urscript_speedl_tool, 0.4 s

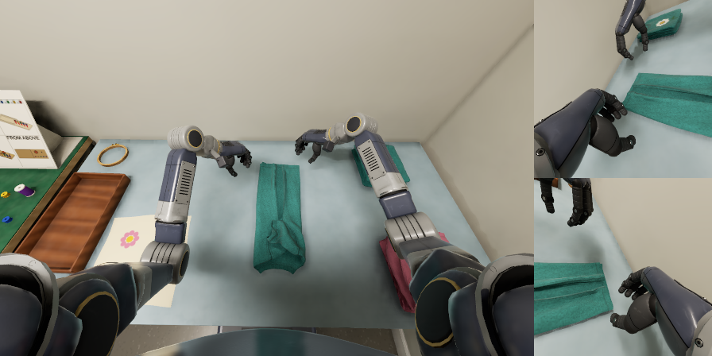R 144 564 495, -13 99 -3, -71 -8 70, 40, tips 15 19 125, 21 74 126, 4 75 125, -13 75 122, -28 77 109. L -93 552 424, 11 99 -5, -69 4 -72, 40, tips 15 -19 124, 21 -74 125, 4 -75 125, -12 -75 122, -28 -77 109. Base. Head 0 55. Camera 679, 0 82 57, 100 0 0

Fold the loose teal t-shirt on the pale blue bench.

speedl(in_tool([-0.036, -0.024, 0.015, 0.02, -0.03, 0.41]), a=5) # right
rq_move(149) # right
set_thumb([0.000, 0.000, 0.000]) # right
set_index([0.000, 0.000, 0.000]) # right
set_middle([0.000, 0.000, 0.000]) # right
set_ring([0.000, 0.000, 0.000]) # right
set_little([0.000, 0.000, 0.000]) # right
speedl(in_tool([-0.063, -0.122, 0.036, 0.01, -0.01, -0.34]), a=5) # left
rq_move(148) # left
set_thumb([0.000, 0.000, 0.000]) # left
set_index([0.000, 0.000, 0.000]) # left
set_middle([0.000, 0.000, 0.000]) # left
set_ring([0.000, 0.000, 0.000]) # left
set_little([0.000, 0.000, 0.000]) # left
set_base([0.000, 0.000, 0.000])
set_head([0.00, 0.00])
